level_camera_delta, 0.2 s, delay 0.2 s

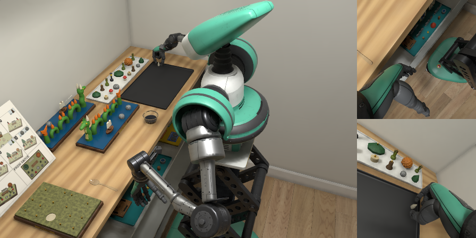R -110 1013 1834, -5 100 3, -80 -6 59, 13, tips 15 27 124, 15 66 125, 6 43 74, -10 40 66, -22 39 60. L -79 1062 846, 54 78 -31, 60 -61 -51, 96, tips 15 12 123, 21 -106 124, 4 -106 125, -13 -107 122, -28 -104 102. Base. Camera 1035, 1 62 79, 100 -1 0

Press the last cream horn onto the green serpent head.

R500503500500500500496t500503500i500496500m500500499r500500500l500501499 L500500500 B500500500
